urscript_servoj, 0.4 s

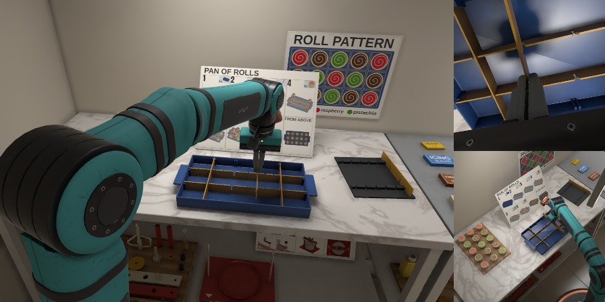R joints 25 1 102 1 75 -23, 617 -259 81, 5 0 -100, 5 100 0, 2. Base. Camera -149 -205 599, 85 4 -52, 6 -100 2
servoj([0.4411, 0.0186, 1.7741, 0.0176, 1.3027, -0.4000])
rq_move(251)
set_base([0.000, 0.000, 0.0000])

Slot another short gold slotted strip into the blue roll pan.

servoj([0.4412, 0.0223, 1.7868, 0.0183, 1.2879, -0.4004])
rq_move(246)
set_base([0.000, 0.000, -0.0002])
